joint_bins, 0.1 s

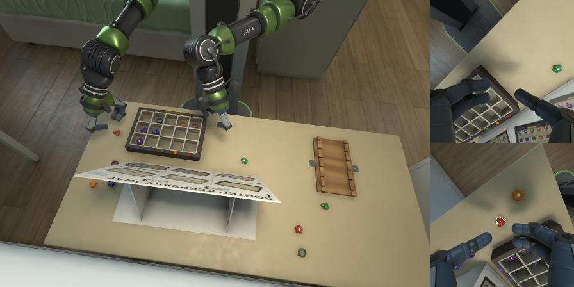R joints 13 -17 101 -14 -46 -159, 400 -314 56, -1 0 -100, -88 48 1, 29, tips 0 -24 129, 12 22 130, -12 22 130. L joints -46 -7 98 -39 -90 -92, 366 24 92, -2 -2 -100, 74 68 -2, 36, tips 0 27 130, 12 -26 131, -12 -26 131. Torso joints 761. Base. Camera 797 56 730, -48 -3 -88, -11 99 3

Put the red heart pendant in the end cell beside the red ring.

128 129 122 129 134 127 60 128 128 128 128 128 128 128 128 128 139 122 134 128 124 133 73 128 128 128 128 128 128 128 128 128 128 128 128 128
